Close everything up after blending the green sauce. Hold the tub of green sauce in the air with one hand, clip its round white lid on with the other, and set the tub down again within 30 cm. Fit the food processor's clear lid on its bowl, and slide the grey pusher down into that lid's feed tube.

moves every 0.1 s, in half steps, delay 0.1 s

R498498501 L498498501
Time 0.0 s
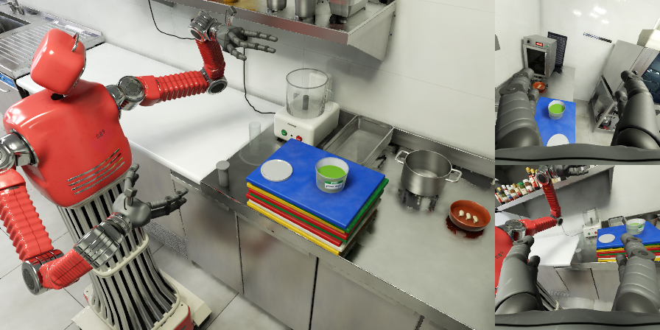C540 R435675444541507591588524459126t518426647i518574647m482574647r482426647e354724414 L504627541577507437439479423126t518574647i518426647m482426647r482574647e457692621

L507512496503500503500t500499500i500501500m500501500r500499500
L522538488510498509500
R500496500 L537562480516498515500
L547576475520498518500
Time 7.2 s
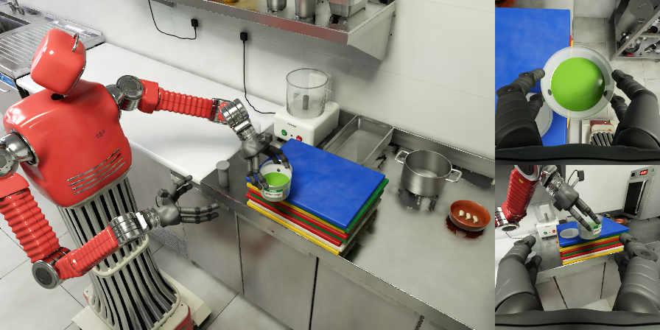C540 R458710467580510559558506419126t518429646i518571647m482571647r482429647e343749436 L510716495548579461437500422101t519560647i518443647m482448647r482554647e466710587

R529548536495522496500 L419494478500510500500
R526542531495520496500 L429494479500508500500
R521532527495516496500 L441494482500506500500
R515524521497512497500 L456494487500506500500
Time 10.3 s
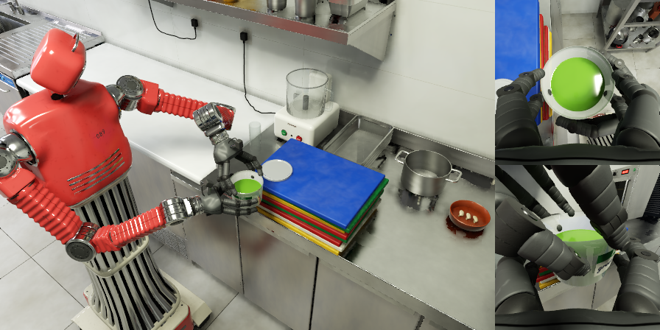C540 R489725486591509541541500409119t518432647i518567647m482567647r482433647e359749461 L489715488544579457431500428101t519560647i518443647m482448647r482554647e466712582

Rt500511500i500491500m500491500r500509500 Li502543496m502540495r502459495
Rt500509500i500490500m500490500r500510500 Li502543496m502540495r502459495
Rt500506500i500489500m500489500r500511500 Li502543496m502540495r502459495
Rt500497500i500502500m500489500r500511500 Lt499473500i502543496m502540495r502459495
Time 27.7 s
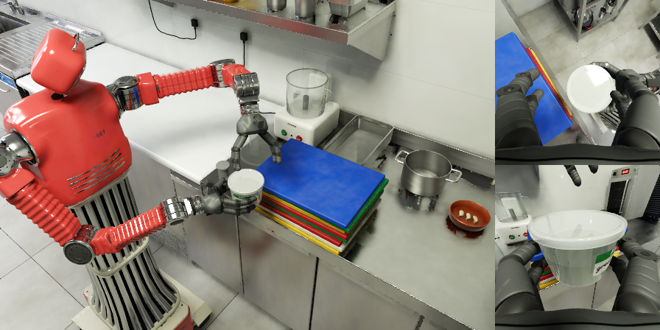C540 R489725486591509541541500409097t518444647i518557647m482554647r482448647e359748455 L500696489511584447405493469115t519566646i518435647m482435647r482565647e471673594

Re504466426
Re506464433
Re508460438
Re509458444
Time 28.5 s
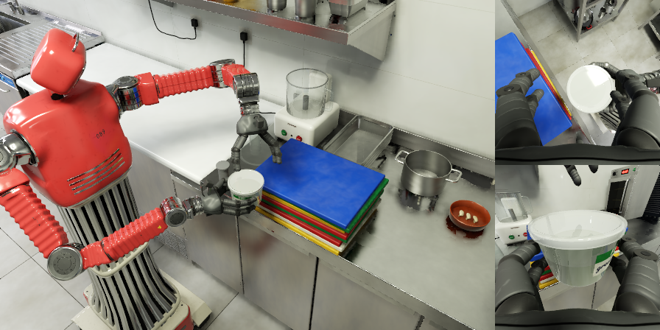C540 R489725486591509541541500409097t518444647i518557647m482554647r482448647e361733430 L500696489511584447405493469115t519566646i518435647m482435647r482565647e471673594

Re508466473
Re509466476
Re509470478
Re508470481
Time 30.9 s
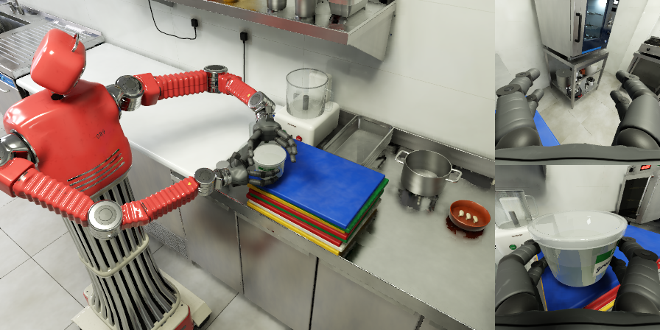C540 R509727522591509541542500409097t518444647i518557647m482554647r482448647e387715453 L512691490511514402401496489115t519566646i518435647m482435647r482565647e461691616

R500522506i502458496m502460495r502539495 L515494500467506490500
R498514501i502458496m502459495r502539495 L510494503479502494500e492560477
Ri502458496m502459495r502539495 L501496502490500497500
Ri502458496m502459495r502539495
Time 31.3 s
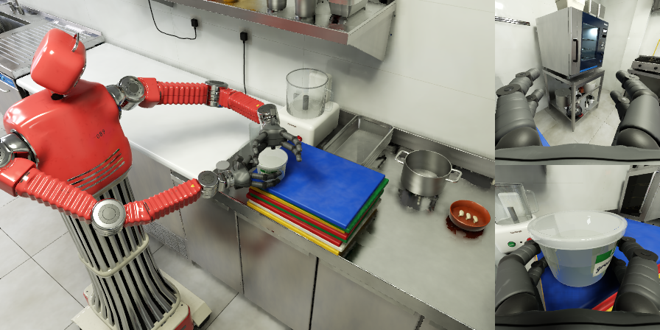C540 R511732524590509542542500409097t518444647i518557647m482554647r482448647e386719458 L516690490507493401400500493115t519566646i518435647m482435647r482565647e459705611

Ri502458496m502459495r502539495
Ri502458496m502459495r502539495 L498496499
Ri502458496m502460495r502539495
Ri502458496m502460495r502539495
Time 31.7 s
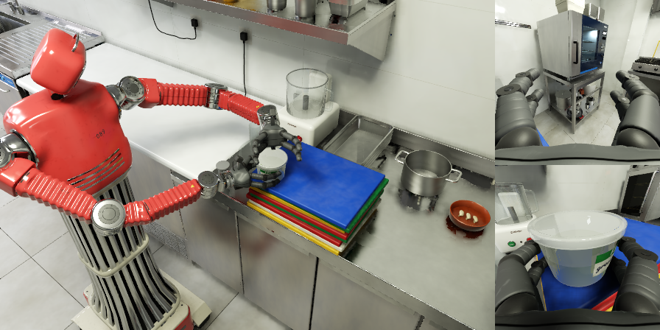C540 R511732524591509542542500409097t518444647i518557647m482554647r482448647e386719458 L516690490508491401400500492115t519566646i518435647m482435647r482565647e459706611

R498492499i502458496m502459495r502539495
Ri502458496m502459495r502539495
Ri502458496m502459495r502539495
Ri502458496m502459495r502539495
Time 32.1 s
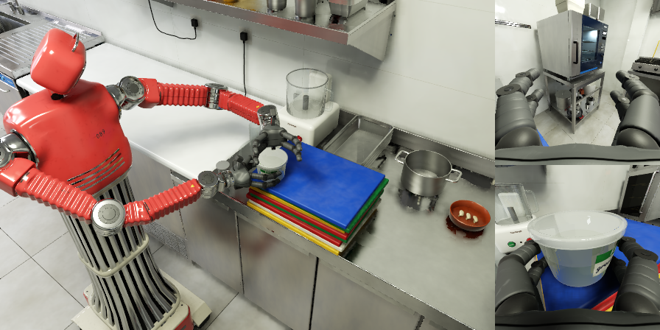C540 R511732524591509542542500409097t518444647i518557647m482554647r482448647e386719458 L516690490508492401400500492115t519566646i518435647m482435647r482565647e459706611

Ri502458496m502459495r502539495
Ri502458496m502459495r502539495 Lt500497500i500502500m500502500r500498500
R499498502i502458496m502459495r502539495 Lt500493500i500505500m500506500r500494500
R499500502i502458496m502459495r502539495 Lt500491500i500508500m500509500r500491500
R498498501i502458496m502459495r502539495 Lt500491500i500510500m500510500r500490500
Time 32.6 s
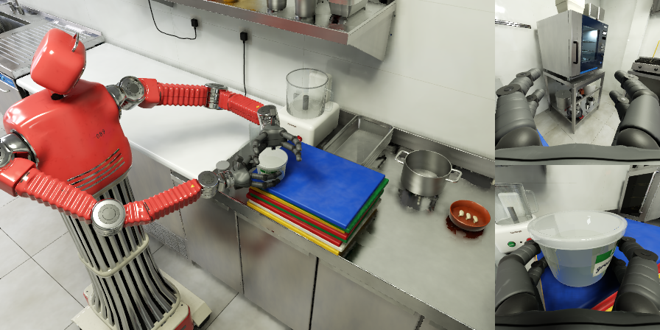C540 R511732524591509542542500409097t518444647i518557647m482554647r482448647e386719458 L516690490507492401400500492109t519562646i518437647m482437647r482563647e459706611

Ri502458496m502459495r502539495 Lt500498501i500506501m500506501r500494501
Ri502458496m502459495r502539495 Lt500506500i500499500m500501500r500500499
Ri502458496m502459495r502539495 Lt500503500i500501500m500501500r500499500
Ri502458496m502459495r502539495 Lt500497499i500502499
Ri502458496m501459495r501539495 Lt500494500i500500499r500498500
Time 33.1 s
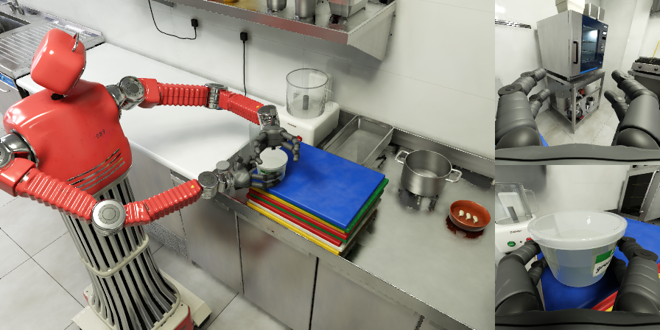C540 R511732524591509542542500409097t518444647i518557647m482554647r482448647e386719458 L516690490507492401400500492100t519560647i518444647m482446647r482555647e459706611

Ri501458496m501459495r501539495 Lt500487500i500515500m500517500r500482500
Ri501458496m501459495r501539495 Lt500498500i500501500m500501500r500499500
Ri501458496m501459495r501539495
Ri501458496m501459495r501539495 L496496501
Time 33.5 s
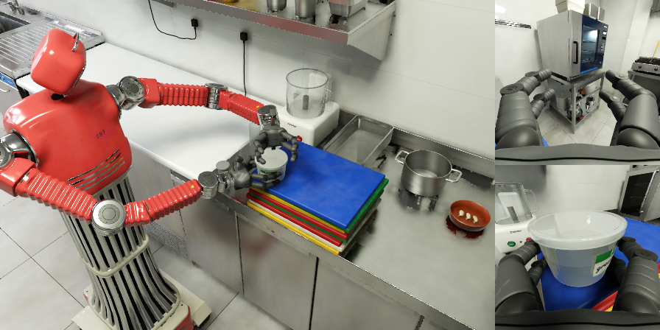C540 R511732524591509542542500409097t518444647i518557647m482554647r482448647e386719458 L516690490507492401400500492080t519549647i518453647m482455647r482545647e459706611

Ri501458496m501459495r501539495
Ri501458496m501459495r501539495
Ri501458496m501459495r501539495
Ri501458496m501459495r501539495
R498498499i501458496m501459495r501539495
R494502498i501458496m501459495r501539495
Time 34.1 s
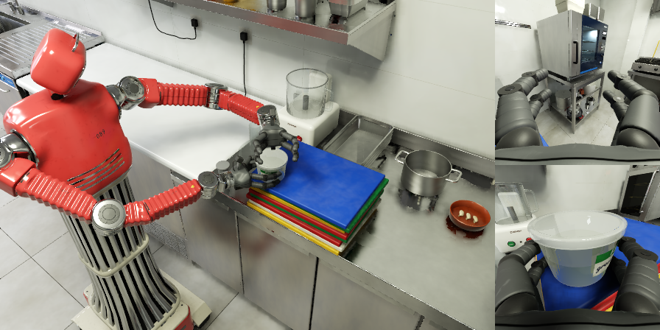C540 R511732524591509542542500409097t518444647i518557647m482554647r482448647e386719458 L515690490508492401400500492090t519553646i518448647m482448647r482552647e459706611

R492506498i501458496m501460495r501539495
R492508498i501458496m501460495r501539495
R500496500i501457496m501459495r501539495
R502496501i501457496m501459495r501539495
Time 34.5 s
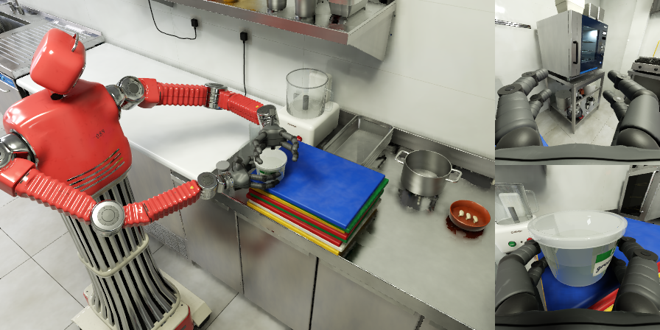C540 R510732523591508542542501409097t518444647i518557647m482554647r482448647e386720458 L515690490507492401400500492090t519553646i518447647m482448647r482552647e459706611

Ri501458496m501460495r501539495
Ri501458496m501460495r501539495
Ri501458496m501460495r501539495
Ri501458496m501459495r501539495
Rt500514501i501476501m501477500r501522500 L495500517500498500500t500498500i500503500m500502500r500497500
Rt500501500i500498500m500498500r500502500 L485508550502492501500t500496500i500505500m500504500r500495500
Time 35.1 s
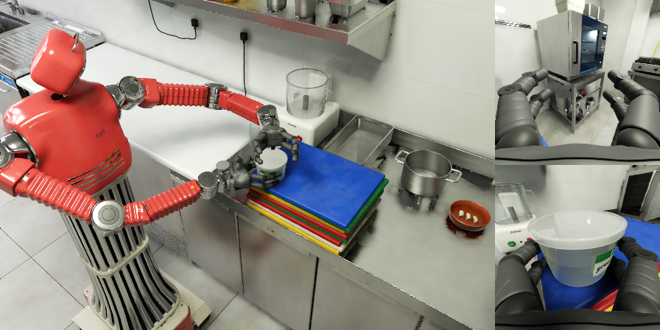C540 R510732523591509542542501409097t518444647i518557647m482554647r482448647e386720458 L515690490507492401400500492090t519553646i518447647m482448647r482552647e459706611

Rt500499500i500501500m500501500r500499500 L476514572504488501500t500496500m500504500
L475512568504488501500t500496500i500505500m500504500r500495500
Ri500500501m500500501 L481510555504490501500m500504500
Rt500499500m500500501r500499500 L484510547502492501500t500498500
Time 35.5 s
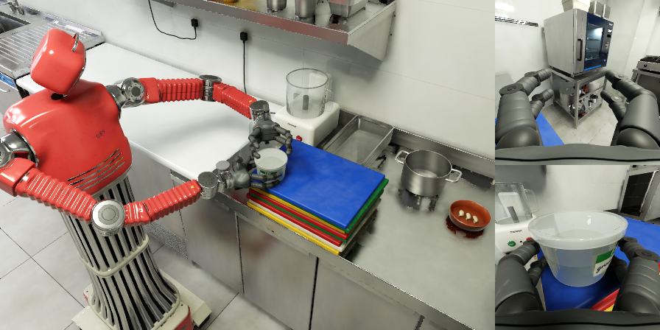C540 R510732523591509542542500409102t518442647i518560647m482556647r482446647e386720458 L512693502515494401401500485080t519549646i518452647m482452647r482547647e452703624

R496496501t500496500i500503500m500504500r500496500 L483512549502492501500t500497500
R487494496t500492500i500508500m500508500r500489500 L482510551502492501500t500495500i500511499m500510499r500490499e457510537
R476494491t500491499i500510499m500510499r500487499 L482508551504492501500t499500500i500501500m500501500r500499500e456512535
R471494487t501493499i500508499m500508499r500490499e483516468 L483510549504492501500t500497500i500503500m500503500r500497500e455518532
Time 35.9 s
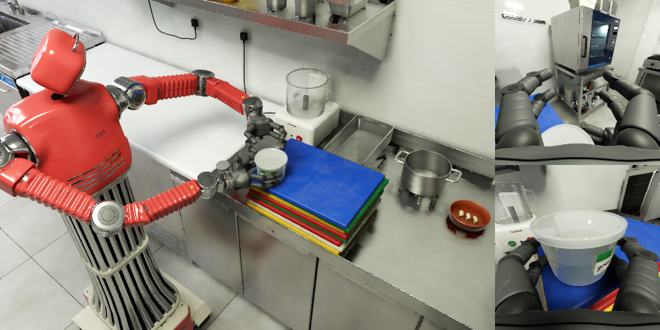C540 R509732523591509542542500409110t518437647i518563647m482560647r482441647e386720457 L509695512521496402402499479072t519545646i518457646m482457647r482543647e443702633

R469492486i500503500r500495500e480518471 L484510552502492501500t500501500i500495500m500496500r500505500e451522529
R463490485m500503500e476518463 L481514563501490502500e438532531
R453488477i500498500e470520453 L475516576503488503500r500503500e421540533
R442488470499498502500e462520445 L471520587505484504500e407548530
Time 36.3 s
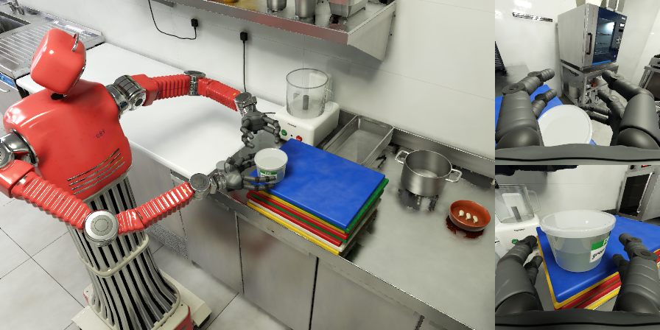C540 R503731520591509542542500409124t519431646i518571647m482568647r482431647e381723449 L506698524528498404404499472072t518545646i518456646m482456647r482544646e432706639

R439482467497496503500e460512438 L469520595506482502500
R438482464497494503500e463496430 L467522601506482502500
R439484459497490503500 L468524605506484502500e391540515
R444482458498488506500 L469522603503484503500e392554499
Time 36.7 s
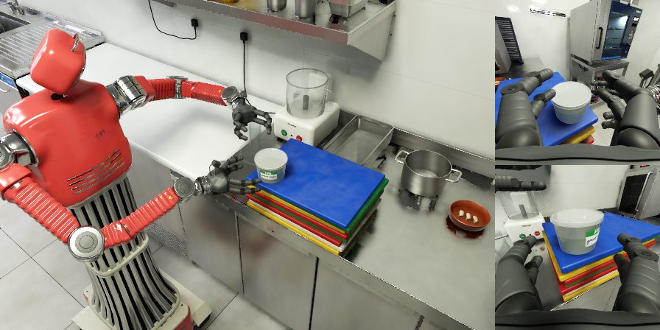C540 R490729513589511543544500410122t519430646i518569647m482569647r482431647e373725436 L499703544540503408408499460074t518545646i518455646m482455646r482545646e411714647

R448484457498488508500 L469524603503482503500e395552489
R453484461496490505500 L468526605505482504500e397546481
R463486470497490503500 L467524603506482502500e408542474
R475490480497492503500 L467526603506482502500e414534474
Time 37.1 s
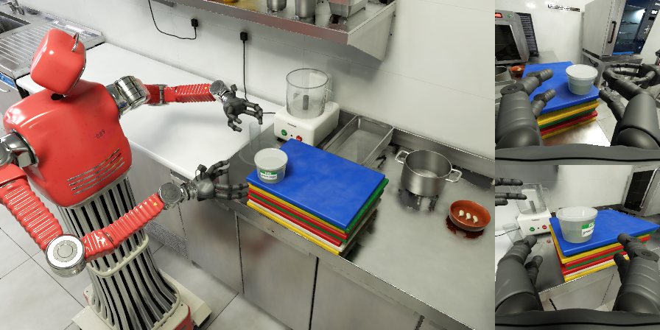C540 R479726504585516550550500414122t519430646i518569647m482569647r482431647e367716420 L493708566551507414414499449074t518545646i518455646m482455646r482545646e389724645

R488496490 L469530601505482504500e421540466
L471538596503480503500e429538460
L472550594502476501500e425532458
L472560586501472498500
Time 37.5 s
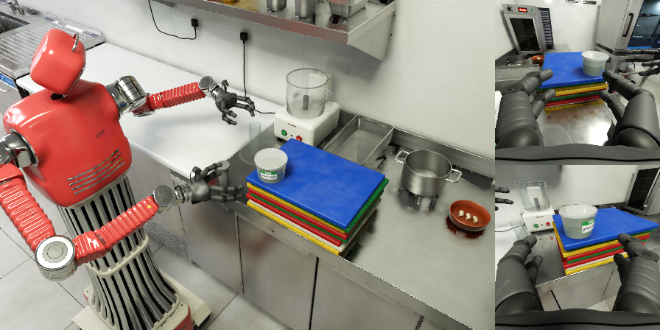C540 R475725502583518552553499415122t519430646i518569647m482569647r482431647e366711415 L487715588563511423422499437074t518545646i518455646m482455646r482545646e371731638

L474570578501470498500
L478578566499470498500
L481586557497468497500
L484588547497468495500
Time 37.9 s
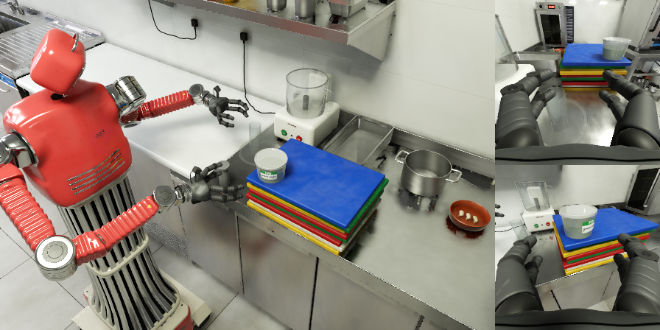C540 R475725502583518552553499415122t519430646i518569647m482569647r482431647e366711415 L482730606578510438437501422074t518545646i518455646m482455646r482545646e357738627

L485578537497472495500
L489564530497476497500
L493550523497482497500
L495534517498488499500
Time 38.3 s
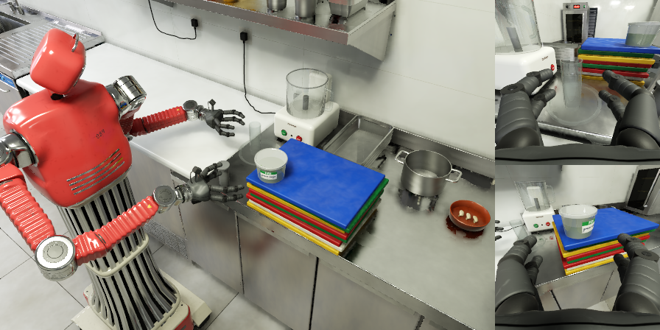C540 R475725502583518552553499415122t519430646i518569647m482569647r482431647e366711415 L479747615589506455455500411074t518545646i518455646m482455646r482545646e350747611

L498514508500494500500
hold
hold
hold
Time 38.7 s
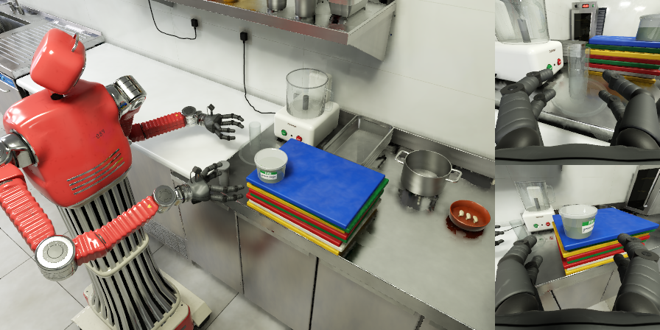C540 R475725502583518552553499415122t519430646i518569647m482569647r482431647e366711415 L479752617592505460460500408074t518545646i518455646m482455646r482545646e350749607

hold
hold
hold
R500500500
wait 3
L529508488t500496500i500504500m500503500r500497500
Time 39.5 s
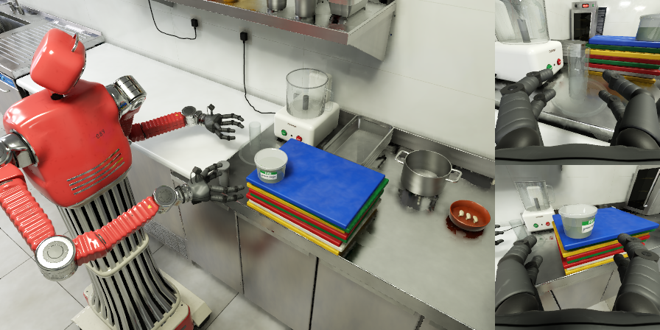C540 R476725502583518552553499415122t519430646i518569647m482569647r482431647e366712415 L479752617592505460460500408074t518545646i518455646m482455646r482545646e350749607

L556516475i500506500m500506500r500494500
L567516470t500487499i500518498m500518498r500482498
L565512472t500499500i500501500m500501500r500499500e550512515
L556504475e543506515
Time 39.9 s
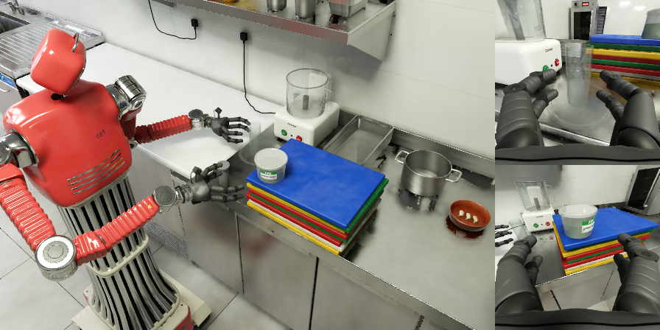C540 R476725502583518552553499415122t519430646i518569647m482569647r482431647e366712415 L488754613592505460460500408060t518539646i518463646m482463646r482537646e357752608

L543502482
L524500490
hold
L498496499
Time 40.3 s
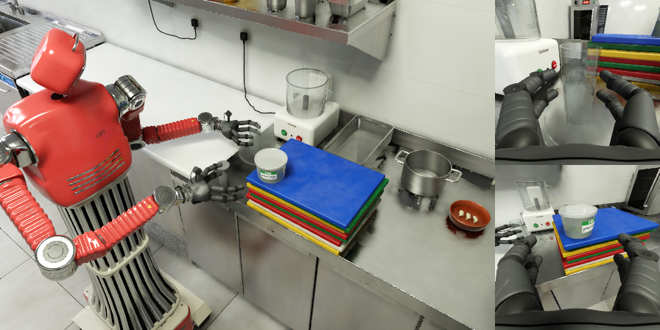C540 R476725502583518552553499415122t519430646i518569647m482569647r482431647e366711416 L498756609592505460460500408065t518541646i518460646m482459646r482541646e365753610

hold
Lt500498500i500502500m500502500r500498500
Lt500495500i500505500m500505500r500495500
Lt500492500i500509500m500509500r500491500
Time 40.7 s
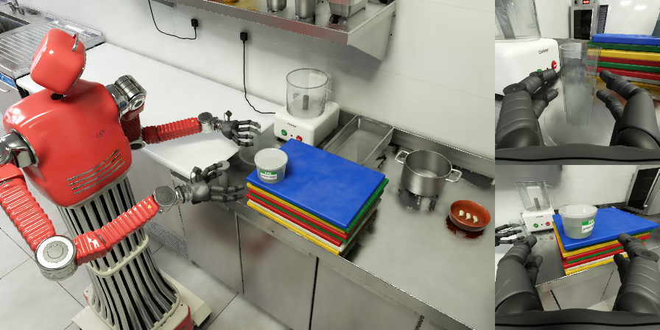C540 R476725502583518552553499415122t519430646i518569647m482569647r482431647e366711416 L498755608592505460460500408063t518540646i518460646m482460646r482540646e364753610

Lt500490500i500511500m500511500r500489500
Lt500489500i500511500m500511500r500489500
Lt500499500i500501500m500501500r500499500
Lt500491498i500514497m500514497r500486497
Lt500481494i500528491m500528491r500473491
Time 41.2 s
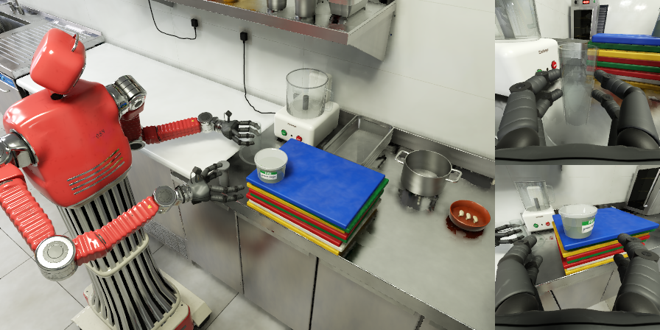C540 R476725502583518552553499415122t519430646i518569647m482569647r482431647e366711416 L497755608592505460460500408049t518532647i518467647m482467647r482533647e364753610

Lt500474490i500537485m500537485r500463485
Lt500475491i500536486m500536486r500464486
hold
hold
L500476500
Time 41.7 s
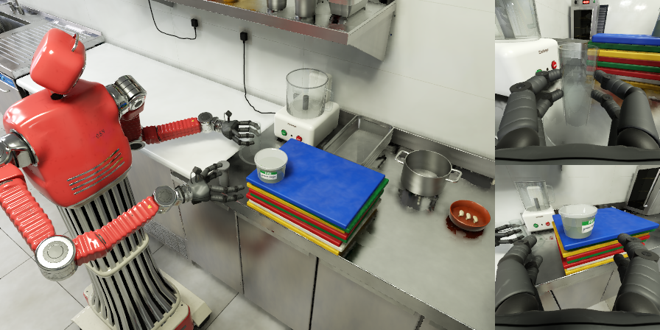C540 R476725502583518552553499415122t519430646i518569647m482569647r482431647e366711416 L498755608592505460460500408046t518531646i518469646m482469646r482531646e364753610

L500452500
L499426502
L499406504500498500500
L502396507500492500500
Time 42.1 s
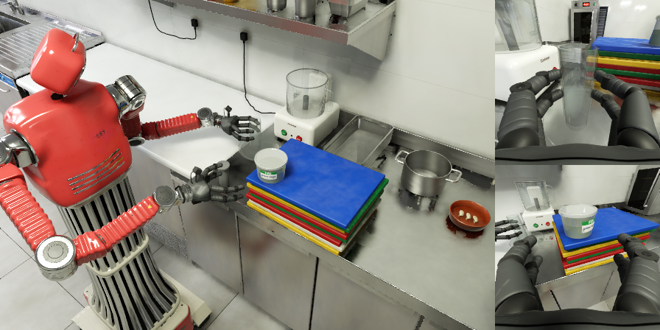C540 R476725502583518552553499415122t519430646i518569647m482569647r482431647e366711416 L498747609592505460460500408046t518531646i518469646m482469646r482531646e363750615

L503392509500488500500
L503392511499486498500e499440566
L503392511499486498500e510462543
L505394510498486499500e526496512
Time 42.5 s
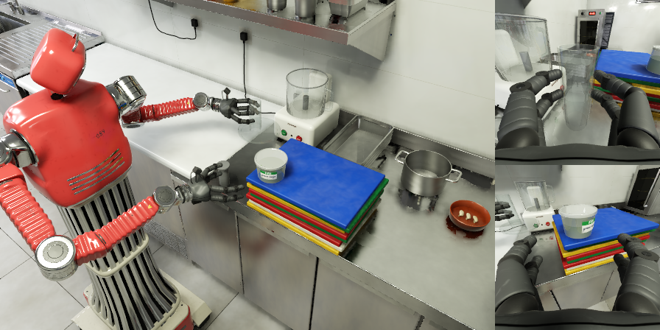C540 R476725502583518552553499415122t519430646i518569647m482569647r482431647e366712416 L498725611594506467467500406046t518531646i518469646m482469646r482531646e362737631

L507390512498484499500
L506392514498484499500
L506394516498482499500
L510396524500482500500
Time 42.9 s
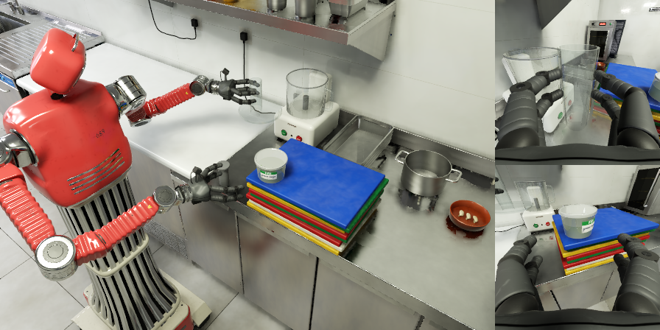C540 R476725501583518552553499415122t519430646i518569647m482569647r482431647e366711416 L500703613597506477477500403046t518531646i518469646m482469646r482531646e370738632

L513400533501480498500
L519416548501480498500
L524432558498480499500
L527452563498480499500
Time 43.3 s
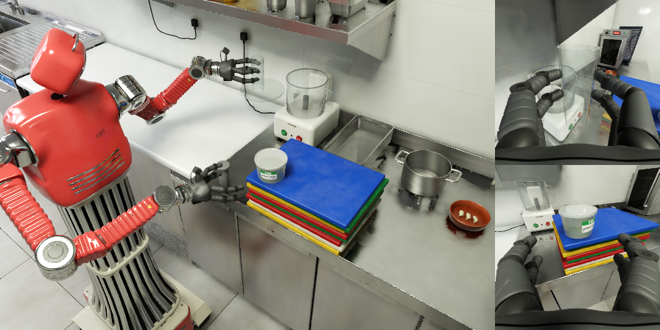C540 R476725502583518552553499415122t519430646i518569647m482569647r482431647e366711416 L503683621599506491491500400046t518531646i518469646m482469646r482531646e385736636

L526466560501482498500
L519478548501486498500
L514482538500490500500
L508490521
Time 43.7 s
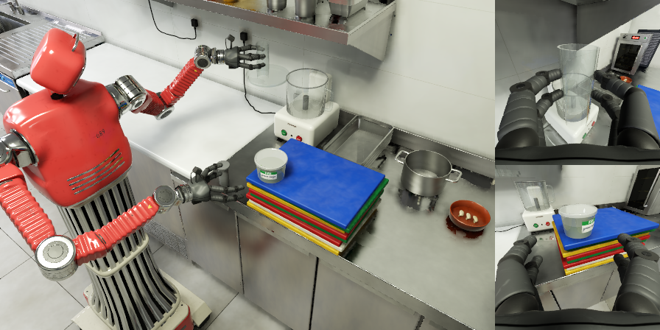C540 R476725502583518552553499415122t519430646i518569647m482569647r482431647e366711416 L508676633600505503503500400046t518531646i518469646m482469646r482531646e394732639

L502494507
hold
hold
hold
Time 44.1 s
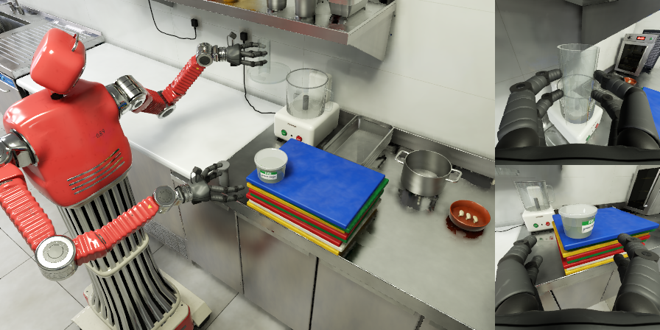C540 R476725502583518552553499415122t519430646i518569647m482569647r482431647e366711416 L509675636600506506506500400046t518531646i518469646m482469646r482531646e395731640

L529498502501500498500
L561498504501500496500
L584500505501500496500
L588502506499498496500
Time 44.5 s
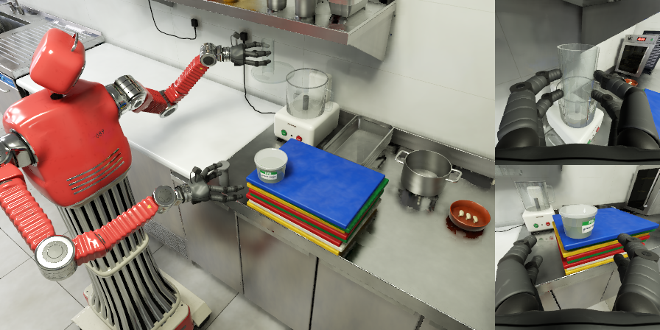C540 R475725502583518552553499415122t519430646i518569647m482569647r482431647e366711416 L515675636600505506506500400046t518531646i518469646m482469646r482531646e399730640

L586500505499498496500
L586498507501500496500
L584502506502500494500
L574506506500500492500e542478498
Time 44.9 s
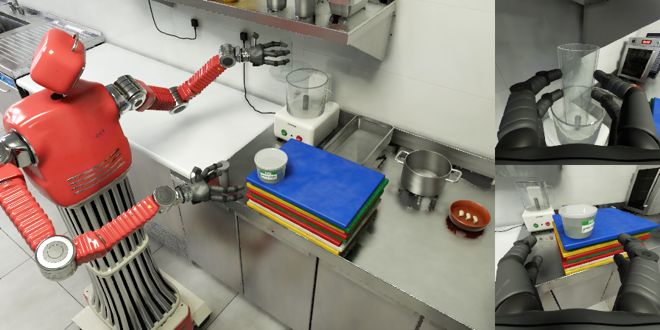C540 R476725502583518552553499415122t519430646i518569647m482569647r482431647e366711416 L535675638600502506506500400046t518531646i518469646m482469646r482531646e412725639

L560508503500500492500e531488495
L543508503500500492500e523496492
L522510503
L506512502
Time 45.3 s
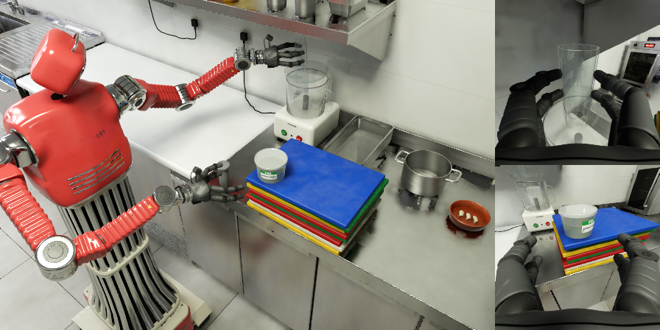C540 R476725502583518552553499415122t519430646i518569647m482569647r482431647e366711416 L548677638600497506506500400046t518531646i518469646m482469646r482531646e419722638

L496510501
L491506502
L487500500
L485498500
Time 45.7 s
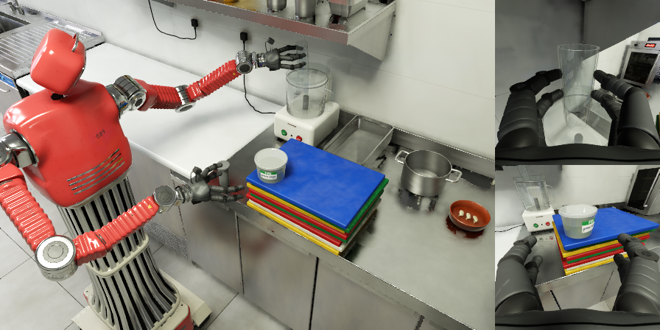C540 R476725502583518552553499415122t519430646i518569647m482569647r482431647e366711415 L548680639600496506506500400046t518531646i518469646m482469646r482531646e419724638

L490498499500500500500
L498502501499500504500
L504504501500500508500
L506506502499500510500
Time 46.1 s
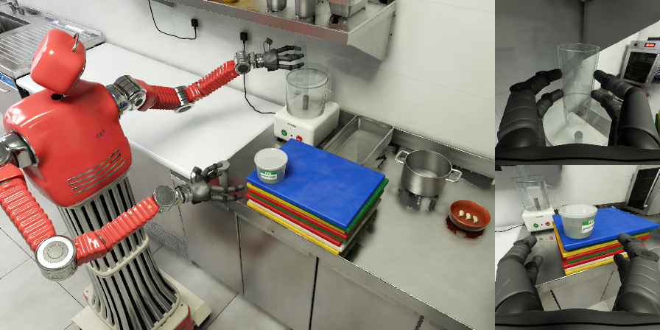C540 R476725502583518552553499415122t519430646i518569647m482569647r482431647e366711415 L547680638600497506506500400046t518531646i518469646m482469646r482531646e418724638

L506510502499500510500
L505512504497500510500
L503514503
L501514504
